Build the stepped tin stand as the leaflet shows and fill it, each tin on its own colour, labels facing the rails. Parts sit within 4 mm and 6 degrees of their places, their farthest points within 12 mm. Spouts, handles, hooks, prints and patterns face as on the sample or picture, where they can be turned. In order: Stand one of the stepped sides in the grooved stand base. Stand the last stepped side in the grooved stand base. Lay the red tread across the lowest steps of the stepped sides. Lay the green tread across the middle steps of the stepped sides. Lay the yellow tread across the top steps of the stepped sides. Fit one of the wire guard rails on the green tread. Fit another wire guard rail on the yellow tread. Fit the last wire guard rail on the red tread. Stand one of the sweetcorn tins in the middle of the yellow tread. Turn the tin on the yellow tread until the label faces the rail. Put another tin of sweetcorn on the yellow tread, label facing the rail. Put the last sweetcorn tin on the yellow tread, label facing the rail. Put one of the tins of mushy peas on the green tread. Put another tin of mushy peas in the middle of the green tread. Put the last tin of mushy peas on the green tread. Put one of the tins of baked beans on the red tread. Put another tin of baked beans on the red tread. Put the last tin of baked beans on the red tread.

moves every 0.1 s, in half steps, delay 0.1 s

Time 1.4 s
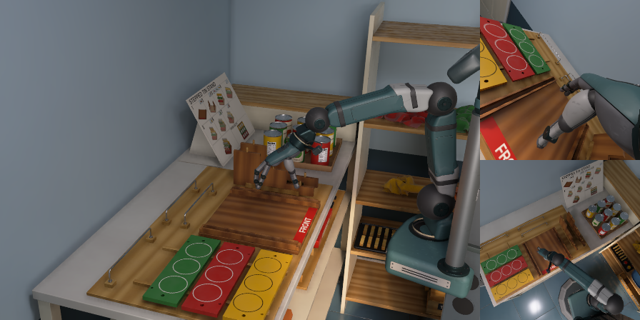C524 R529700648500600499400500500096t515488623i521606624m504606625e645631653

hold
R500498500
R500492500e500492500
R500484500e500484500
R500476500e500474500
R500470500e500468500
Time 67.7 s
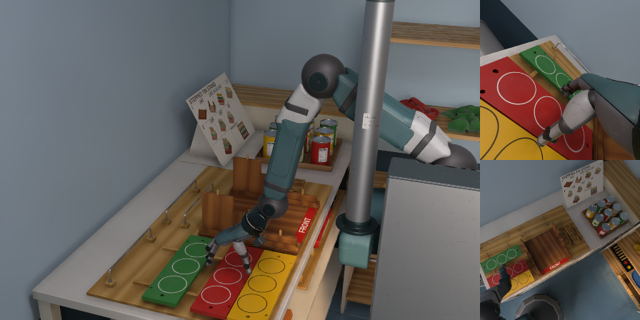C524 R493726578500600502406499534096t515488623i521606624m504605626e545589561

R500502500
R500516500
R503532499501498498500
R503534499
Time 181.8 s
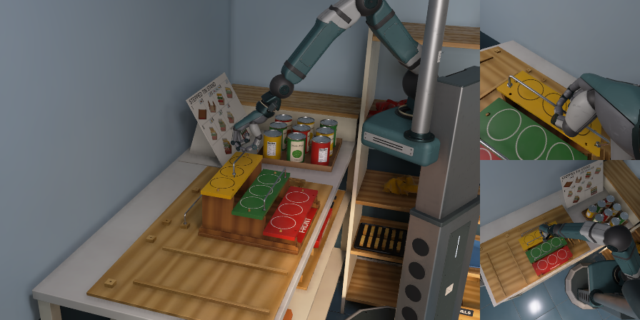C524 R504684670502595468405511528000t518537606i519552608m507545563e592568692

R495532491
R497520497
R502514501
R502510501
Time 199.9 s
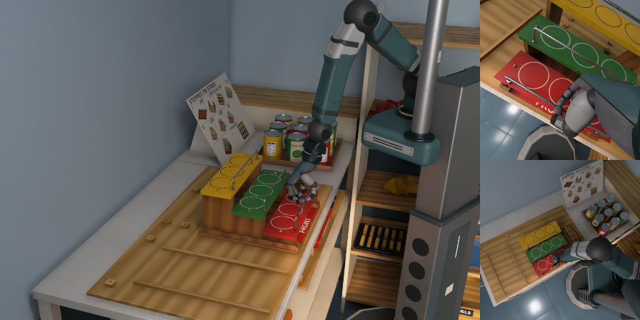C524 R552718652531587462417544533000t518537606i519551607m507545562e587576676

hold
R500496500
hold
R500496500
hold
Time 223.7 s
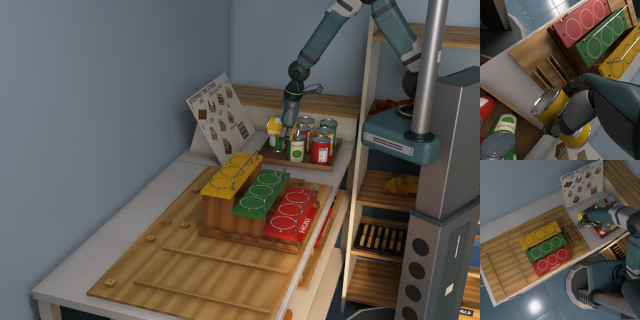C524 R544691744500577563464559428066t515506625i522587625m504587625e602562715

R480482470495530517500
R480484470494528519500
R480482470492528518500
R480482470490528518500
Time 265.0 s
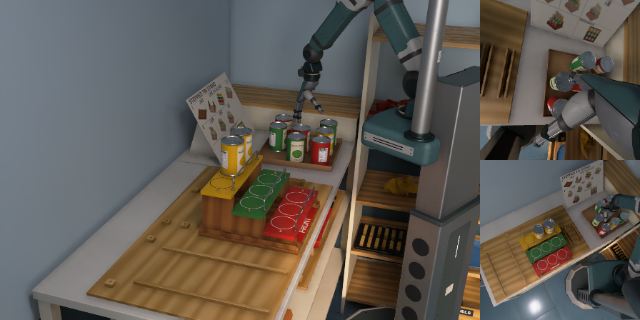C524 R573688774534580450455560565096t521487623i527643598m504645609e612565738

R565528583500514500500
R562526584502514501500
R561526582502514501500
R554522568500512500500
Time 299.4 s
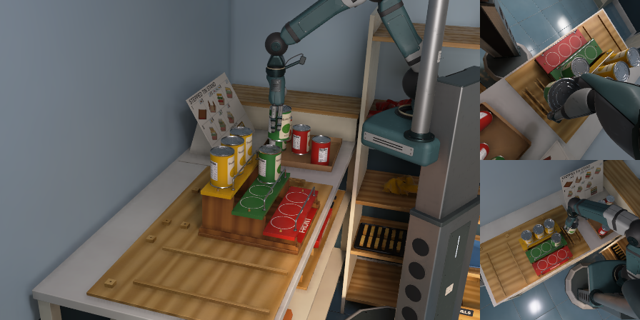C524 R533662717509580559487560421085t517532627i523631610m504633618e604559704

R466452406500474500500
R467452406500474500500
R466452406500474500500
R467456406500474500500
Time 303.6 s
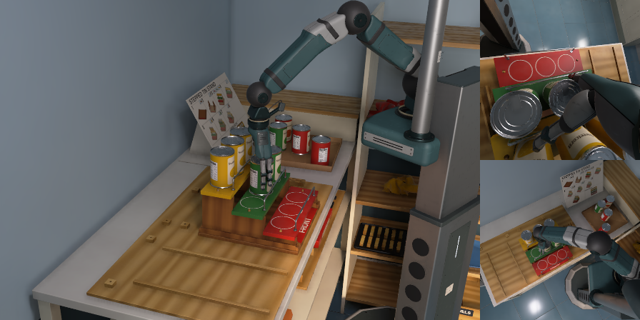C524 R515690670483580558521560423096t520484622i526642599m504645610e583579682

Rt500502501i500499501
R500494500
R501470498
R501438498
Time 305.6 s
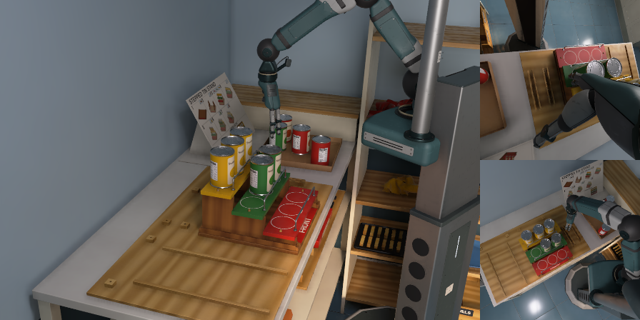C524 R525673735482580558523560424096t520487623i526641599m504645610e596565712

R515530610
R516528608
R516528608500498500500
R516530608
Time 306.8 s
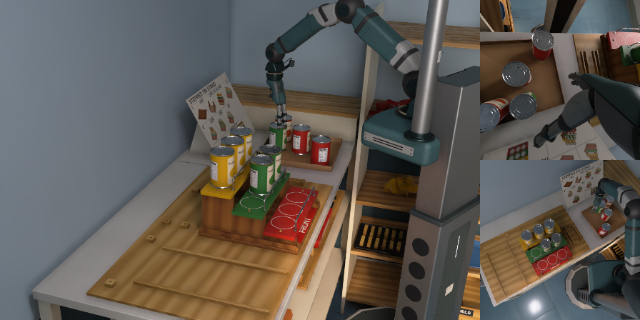C524 R535692805481580557526560424096t520487623i526641599m504645610e592587748

R513524590
R509518567502498501500
R504510536
hold
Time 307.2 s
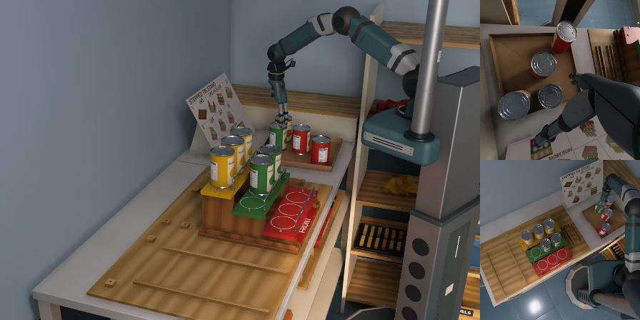C524 R538697822480580556527560424096t520487623i526641599m504645610e592597756

hold
hold
R501520498
R501544498500498500500
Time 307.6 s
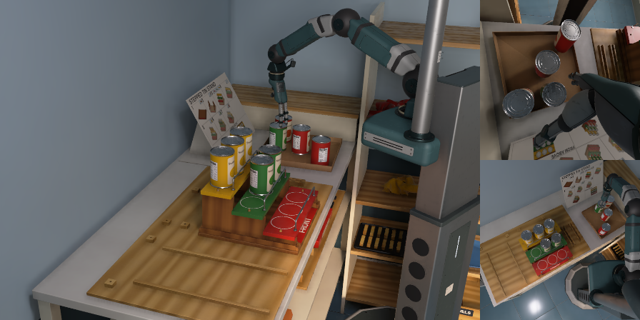C524 R538697822480580557527560425096t520487623i526641599m504645610e592597756

R501560498
R500562500500498500500
R502564501
R502560501
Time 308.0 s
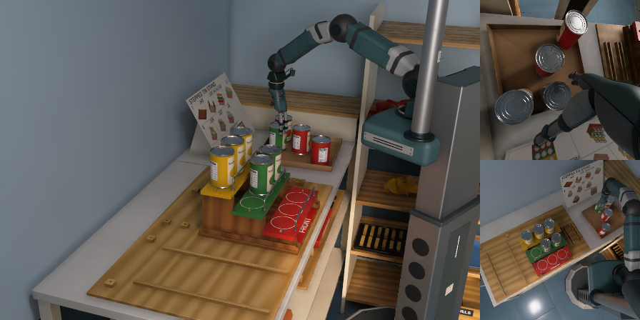C524 R538709822480580556528560425096t520487623i526641599m504645610e590605759

R499548502
R498534504
R498516504
hold
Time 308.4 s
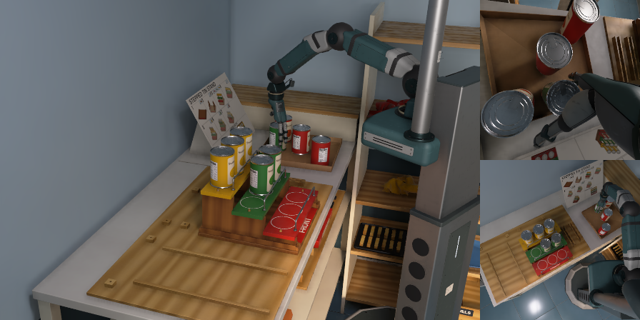C524 R538719823479580556528560425096t520487623i526641599m504645610e588611760

R500500500
hold
Rt500506501i499495505m500492505
Rt498511502i498493507m500491506
Rt497522504i498494507m500491506
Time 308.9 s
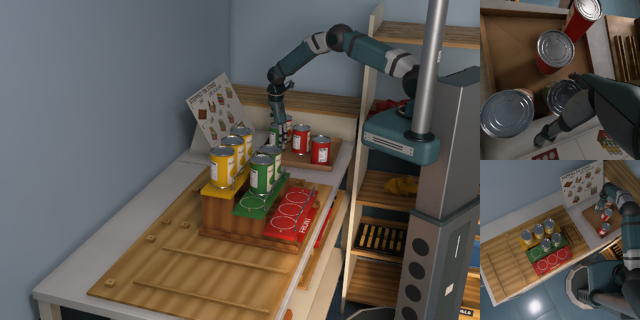C524 R538719823479580556528560425096t520490623i526639602m504640613e588611760

Rt498534504i499494506m500495503
Rt502534502i499492507
Rt504534498i499489508
Rt504526496i499490507
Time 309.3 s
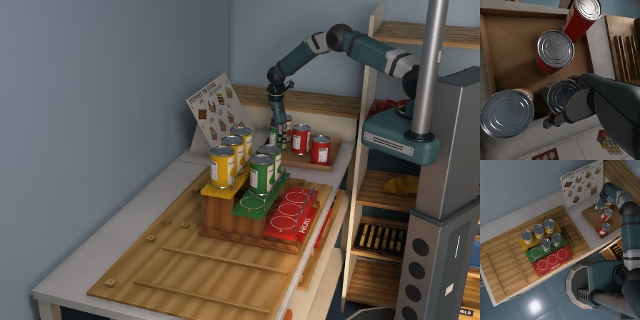C524 R538719823479580556528560425093t519524628i524630611m504633617e588611760

Rt505527494i499487508
Rt504525493i499488507
Rt503525493
Rt500527492i499489507
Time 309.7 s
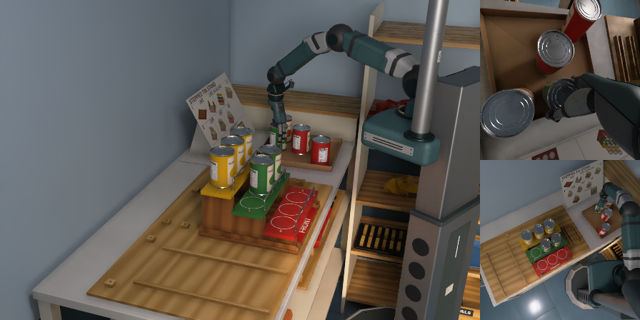C524 R538719823479580556528560425084t522532627i523628612m504633617e588611760

Rt499528491
Rt498527491
R501498498
R500486500
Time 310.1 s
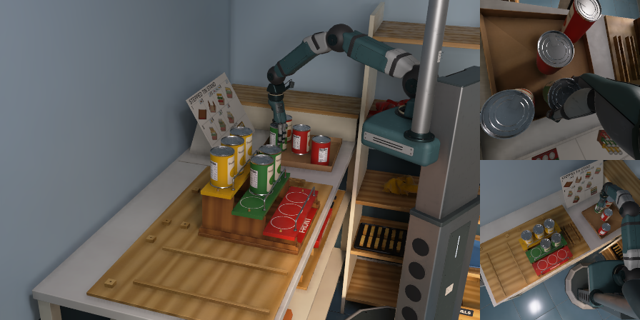C524 R538719823480580556528560425084t519532627i523629611m504633617e588611760

R500466500
R500436500
R500414494
R499410476
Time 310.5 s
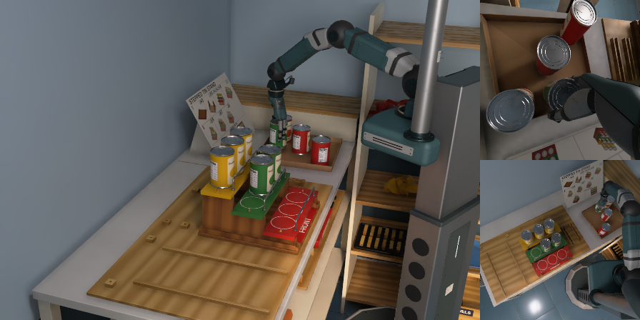C524 R538710823479580557528560425084t517532627i524629611m504633617e590603758

R498418454
R497430429
R497442414
R497450403
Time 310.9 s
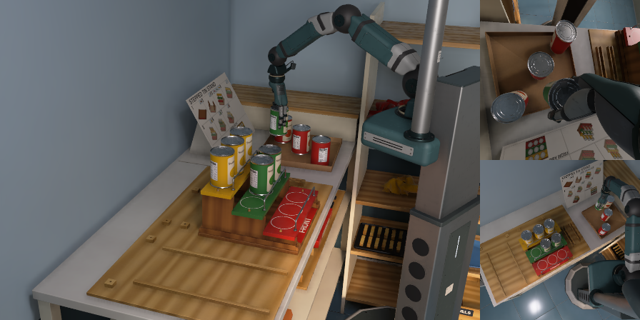C524 R537694812479580557527561425084t517532627i524629611m504633617e592587749

R496456399
R496460394
R497464393
R495464392
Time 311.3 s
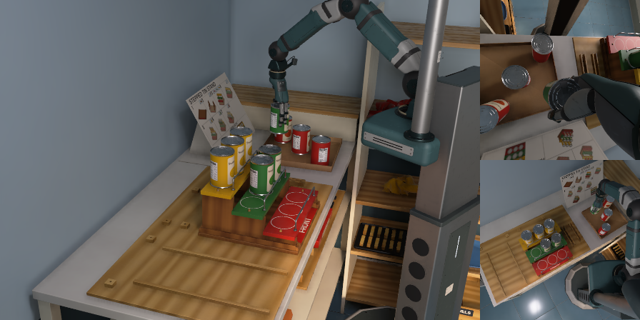C524 R536686790479580557527561425084t517532627i524629611m504633617e595574736

R495464392
R495464392
R497464393
R497466393
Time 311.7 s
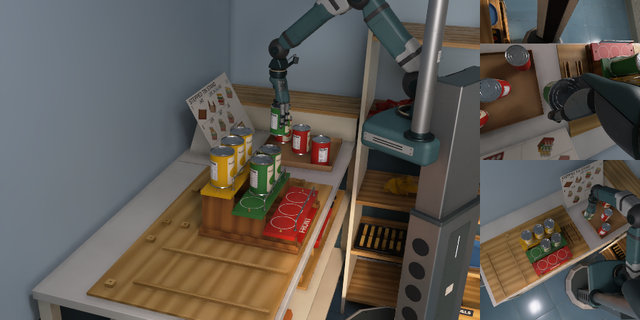C524 R535678768479580557527560425084t517532627i524629611m504633617e599566724

R495466392
R495464392
R495464392
R495464392500498500500
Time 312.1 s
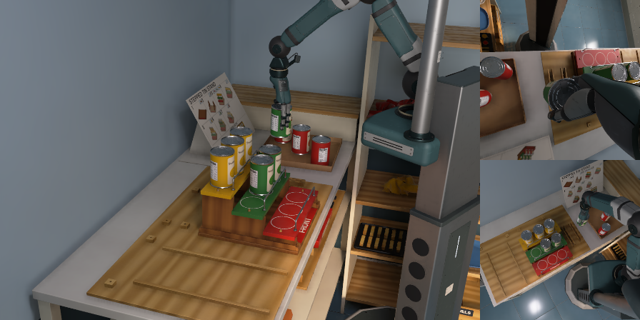C524 R534671745479580557527560425084t517532627i524629611m504633617e603560713

R495466392
R495466392
R495466392
R495464392
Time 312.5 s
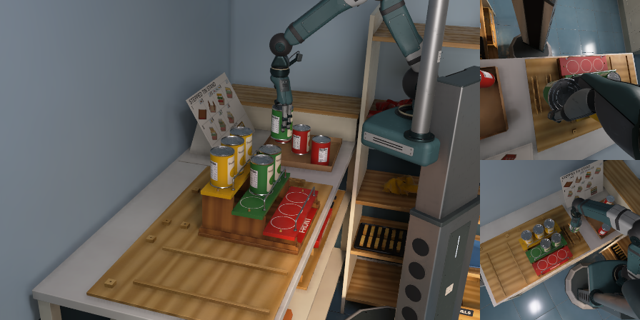C524 R533665722478580556528560425084t517532627i524629611m504633617e607557704

R495464392
R495464392
R493464391
R493464391
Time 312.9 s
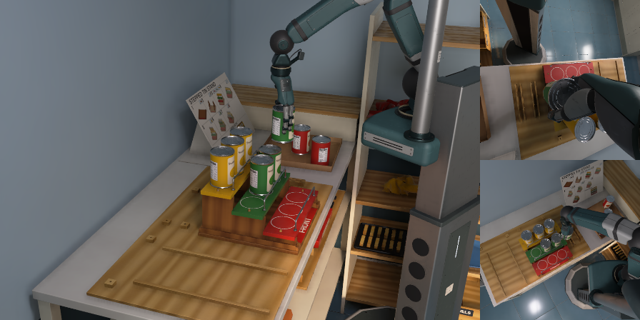C524 R532657700479580556528560425084t517533627i524629611m504633617e610556697

R495466392
R495466392
R493466391
R493468391
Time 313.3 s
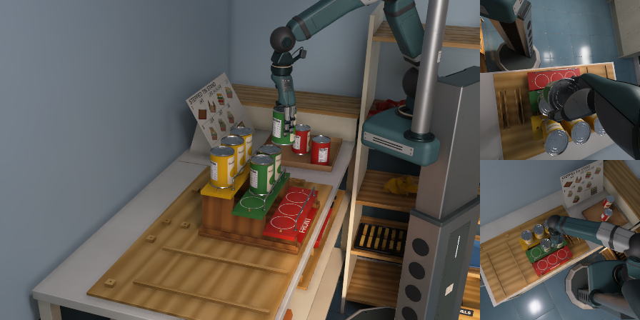C524 R531650677479580556528560425084t517532627i524629611m504633617e609557689

R490472394
R484482398
R477496404
R469518418
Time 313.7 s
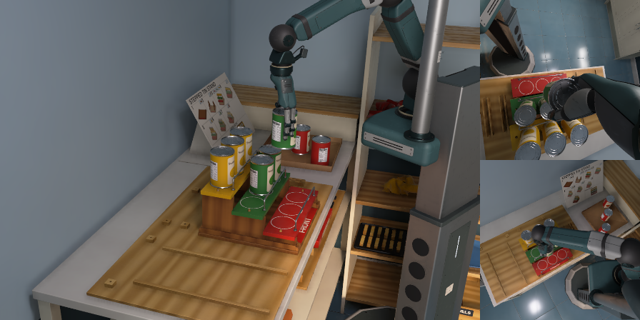C524 R528646655479580556528560425084t517533627i524629611m504633617e604562681

R461538438500498500500
R455554466
R454562490
R458566507
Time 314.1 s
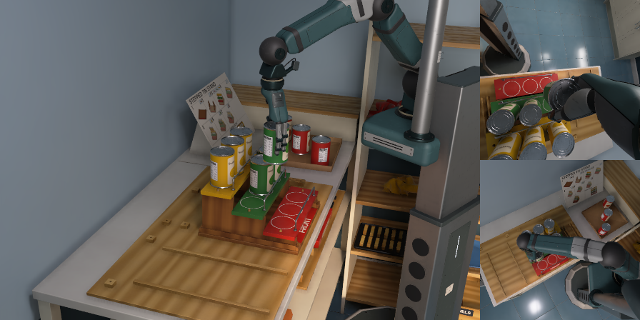C524 R520655644479580557529560426084t517533627i524629611m504633617e594571674

R462564513
R462564513
R462562513
R466558514
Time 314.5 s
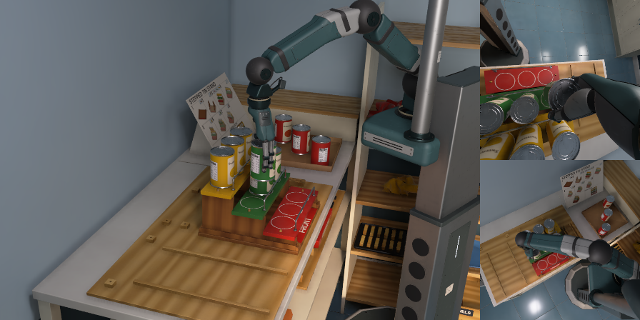C524 R511669647479580556529560426084t517532627i524629611m504633617e585580673

R471548512
R484526506
hold
R503496499
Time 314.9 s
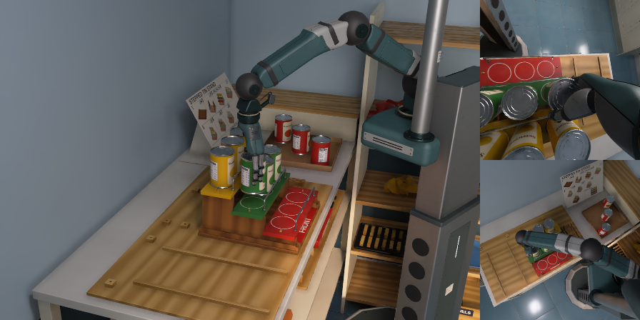C524 R506678649479580556529560426084t517533627i524629611m504633617e581585672

hold
hold
hold
R501498503500504500500
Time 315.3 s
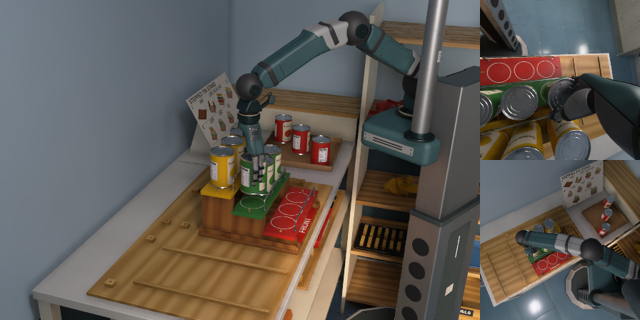C524 R506678649478580556529560426084t517533627i524629611m504633617e581585672

R502500505500508500500
R502508505500508500500
R503518503500506500500
R502532501
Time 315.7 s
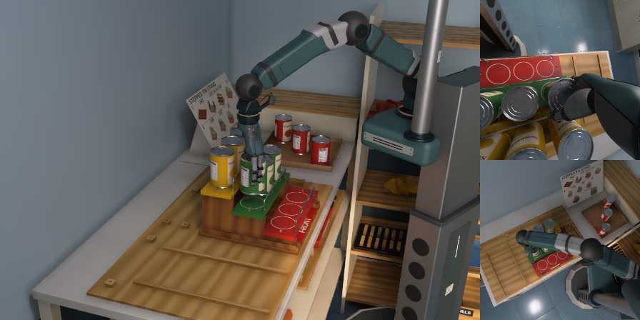C524 R507679649481580557525560424084t517532627i524629611m504633617e581585673

R502540501
R502538501
R503528499
R503520499
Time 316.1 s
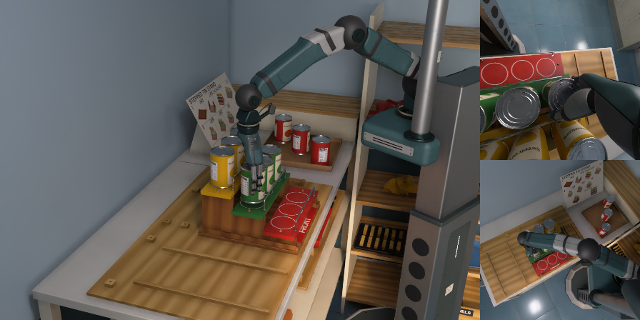C524 R507687650482580557525560424084t517533627i524629611m504633617e579589672

R501512498
R500506500
hold
hold
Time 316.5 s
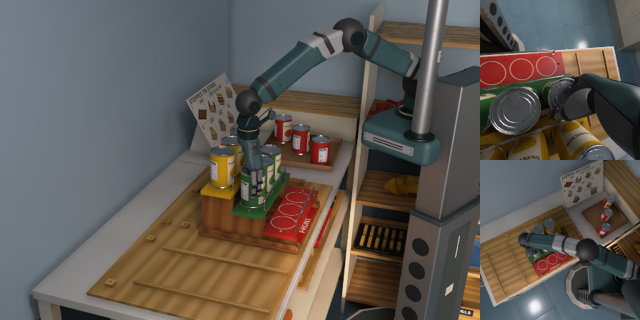C524 R507690650482580557525560424084t517532627i524629611m504633617e578590672

hold
Rt502484500i502507494m500510493
Rt507480499i502505495
Rt511471499i503505495m500508494
R499502502t506466496i502506494m500504497
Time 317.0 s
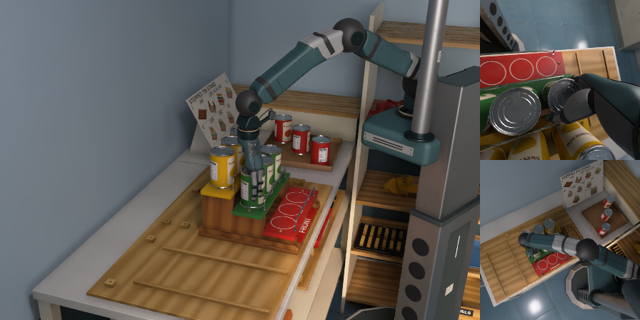C524 R507690649482580557525560424096t521518626i525633608m504642611e578590671

Rt499475497i501508492
R500500500t495483497
hold
Rt498497499
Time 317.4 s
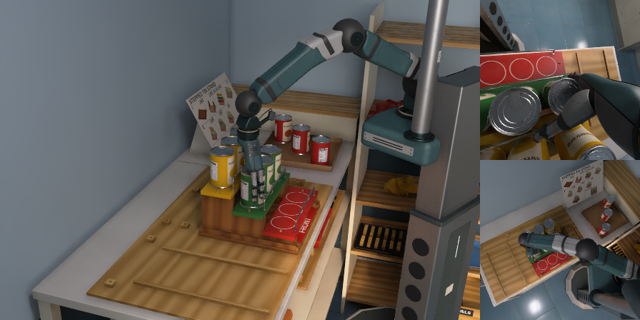C524 R507690649482580557525560424096t522488623i527641600m504645609e578590671

Rt499500500
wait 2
R500468500
R501434498
R503406499
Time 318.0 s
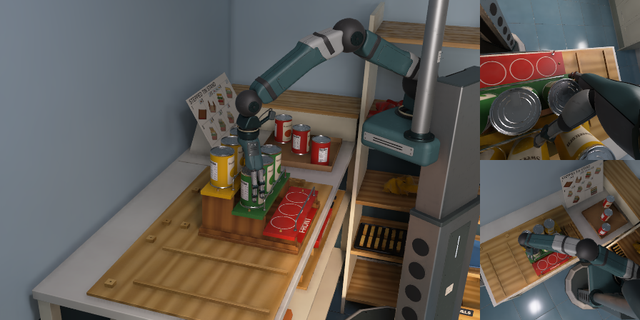C524 R507686649482580557525560424096t520487623i527641599m504645609e580587672

R505394504500502500500
R509396525500504500500
R517410553500506500500
R526440582500508500500
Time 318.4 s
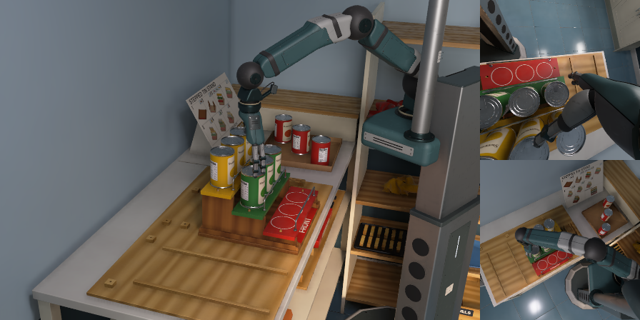C524 R508665652482580557523560424096t521487623i527641599m504645609e586576677

R532468600501512498500
R535492608501512498500
R535506610500512500500
R536514610500512500500
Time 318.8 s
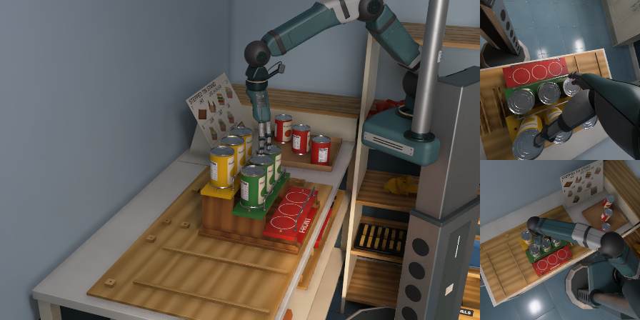C524 R515660673486580559518560422096t521487623i527641599m504645609e594566688

R537516609501512498500
R535518608501512498500
R535520608500512500500
R535520608500512500500
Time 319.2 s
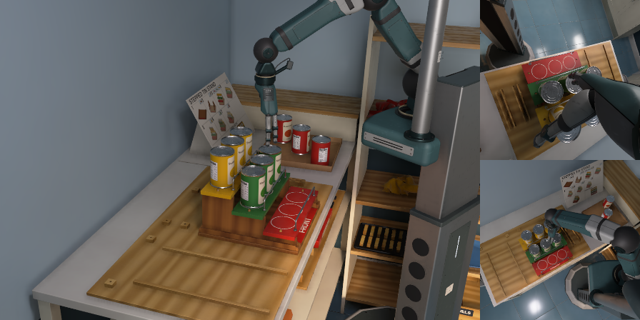C524 R523663696492580560511560421096t521487623i527641599m504645609e599562697

R535518608500512500500
R536518606500512500500
R535518608500512500500
R535520608500512500500
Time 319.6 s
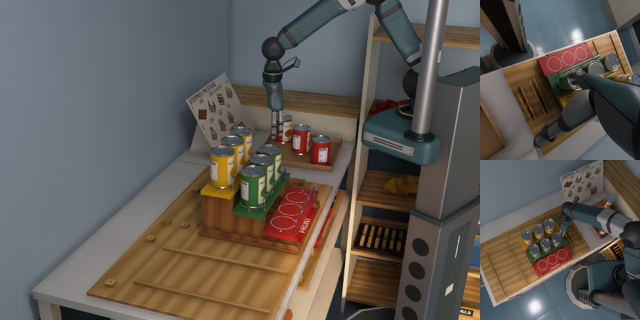C524 R531667719497580560504560420096t521487623i527641599m504645609e603560705

R535520608501512498500
R535520608501512498500
R535518608500512500500
R536518606500512500500
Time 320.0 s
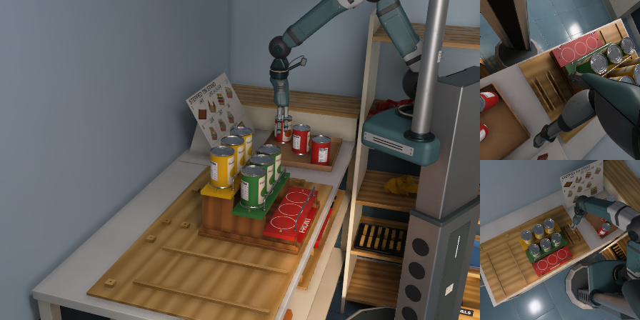C524 R539672742502580560497560420096t521487623i527641599m504645609e604560714

R536520606500512500500
R535520608500512500500
R535520608500512500500
R535518608500512500500
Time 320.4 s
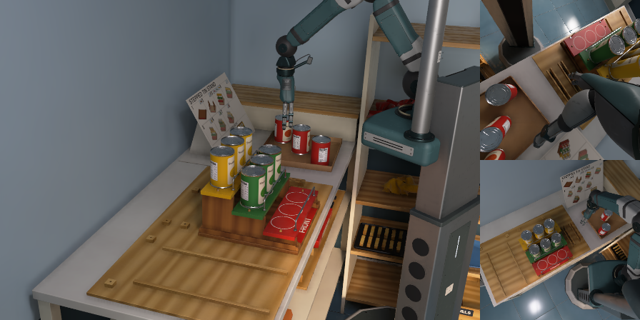C524 R547676764508580560490560421096t521487623i527641599m504645609e604563725

R535518608500512500500
R535520610502512501500
R535522608502512501500
R535524608500512500500
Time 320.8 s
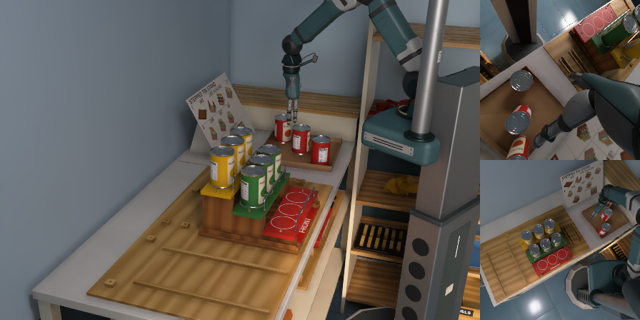C524 R555680787513580559483560422096t521487623i527641599m504645609e604568736

R534530605500512500500
R531542602502510501500
R529550592502510501500
R521556565
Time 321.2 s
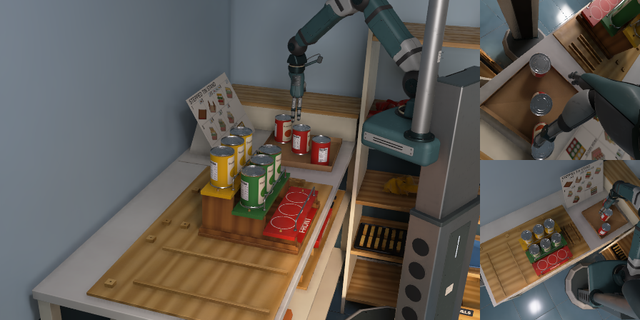C524 R563687809518580557477560423096t521487623i527641599m504645609e604577750

R511554537502504501500
R503534514
R501512503
R501500498500500500500
